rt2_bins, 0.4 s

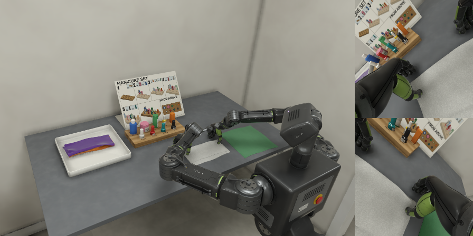R 606 -106 16, -1 0 -100, 100 8 -1, 53, tips 15 13 124, 21 81 126, 4 81 125, -12 82 122, -27 84 109. L 605 103 18, 1 0 -100, -100 9 -1, 54, tips 15 -12 124, 21 -82 125, 4 -81 125, -12 -82 122, -27 -84 109. Base. Camera -421 823 967, 72 -46 -51, -52 -85 5

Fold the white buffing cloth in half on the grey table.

0 117 126 128 128 128 128 109 128 128 128 128 128 128 128 128 128 128 128 128 128 128 128 119 126 128 128 128 128 112 128 128 128 128 128 128 128 128 128 128 128 128 128 128 128 128 128 128
